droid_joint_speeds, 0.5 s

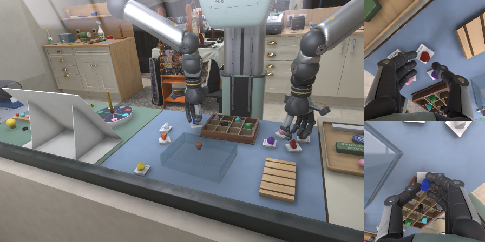R joints 83 21 -121 113 -63 -17 -40, 366 -96 870, -3 -2 -100, -77 -63 4, 18, tips 0 -16 144, 23 12 145, 0 19 147, -23 12 145. L joints 85 53 -125 117 -54 -20 -70, 376 274 863, 0 -1 -100, 78 -62 1, 32, tips 0 25 144, 23 -24 146, 0 -25 147, -23 -24 146. Torso joints 858. Base. Camera 1168 245 1310, -80 -40 -45, -41 91 -9

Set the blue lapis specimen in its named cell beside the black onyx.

[-0.18, -0.39, 0.28, -0.43, -0.18, 0.29, 0.93, 0.98, 0.000, 0.000, 0.000, 0.000, 0.000, 0.000, 0.000, -0.004, -0.002, 0.000, 0.000, 0.000, 0.00, 0.00, 0.00, 0.00, 0.00, 0.00, 0.01, 0.74, 0.000, 0.000, 0.000, 0.000, 0.000, 0.000, 0.000, 0.000, 0.000, 0.000, 0.000, 0.000, 0.001, 0.000, 0.000, 0.000]
